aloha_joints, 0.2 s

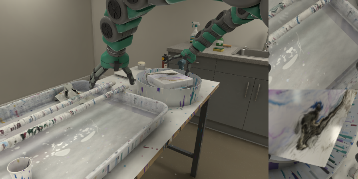R joints 34 12 1 20 35 15 -66, 720 -510 135, 57 11 -81, 80 13 58, 126, tips 0 -75 146, 12 74 147, -12 74 147. L joints -17 6 12 20 -9 18 56, 695 100 230, 39 -29 -87, -64 -77 -3, 126, tips 0 75 146, 12 -74 147, -12 -74 147. Camera 219 623 489, 54 -75 -38, -81 -59 2
[-0.291, 0.113, 0.212, 0.353, -0.155, 0.307, 0.982, 1.00, 0.000, 0.075, 0.146, 0.012, -0.074, 0.147, -0.012, -0.074, 0.147, 0.588, 0.205, 0.010, 0.348, 0.618, 0.256, -1.145, 1.00, 0.000, -0.075, 0.146, 0.012, 0.074, 0.147, -0.012, 0.074, 0.147]

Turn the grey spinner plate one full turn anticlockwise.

[-0.291, 0.114, 0.212, 0.352, -0.154, 0.308, 0.981, 1.00, 0.000, 0.075, 0.146, 0.012, -0.073, 0.146, -0.012, -0.074, 0.147, 0.566, 0.252, 0.029, 0.290, 0.606, 0.288, -1.190, 1.00, 0.000, -0.083, 0.142, 0.012, 0.074, 0.147, -0.012, 0.074, 0.147]
